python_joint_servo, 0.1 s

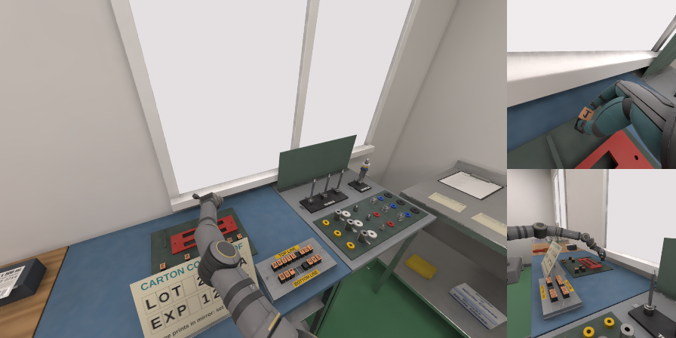R joints -22 81 -58 43 42 34 65, 752 -21 75, 39 23 -89, 50 -86 0, 8, tips 13 24 104, 13 53 105, 5 37 56. Torso joints 586. Base. Head -26 31. Camera 21 119 742, 77 -38 -52, -45 -90 0
arm.servo_j([-0.383, 1.406, -1.018, 0.748, 0.736, 0.597, 1.136])
arm.gripper.move(0.008)
arm.move_thumb(0.013, 0.024, 0.104)
arm.move_index(0.013, 0.053, 0.105)
arm.move_middle(0.005, 0.037, 0.056)
torso.move(0.586)
base.move(0.000, 0.000, 0.000)
head.move(-0.461, 0.546)

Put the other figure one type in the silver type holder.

arm.servo_j([-0.564, 1.347, -1.160, 1.037, 0.748, 0.649, 1.266])
arm.gripper.move(0.000)
arm.move_thumb(0.014, 0.039, 0.100)
arm.move_index(0.015, 0.039, 0.100)
arm.move_middle(0.005, 0.037, 0.055)
